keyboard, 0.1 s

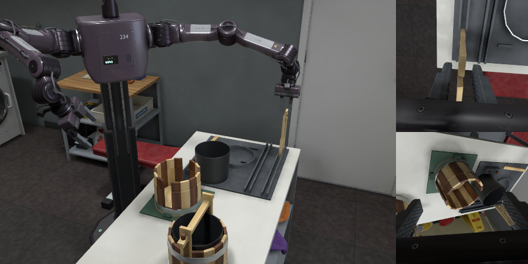R -380 562 1130, 43 82 37, -2 -40 92, 110. L 407 689 1594, 0 100 0, -92 0 38, 27. Base. Camera 1778, -1 45 89, 100 1 0

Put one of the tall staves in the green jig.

L> d1 f10
